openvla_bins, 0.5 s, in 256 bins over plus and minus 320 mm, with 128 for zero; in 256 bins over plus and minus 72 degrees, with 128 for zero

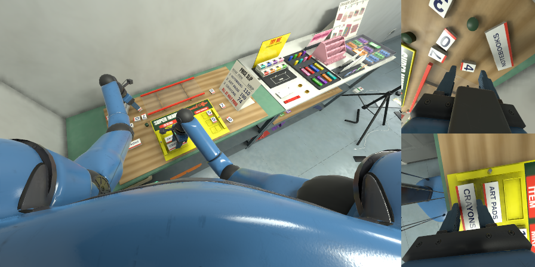R -136 53 750, -30 56 77, -47 -79 39, 39. L -436 -186 878, 11 32 94, -78 -56 28, 54. Base. Camera 1591, 0 -44 -90

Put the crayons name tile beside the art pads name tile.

128 128 128 128 128 128 81 128 128 128 128 128 128 146 126 134 125
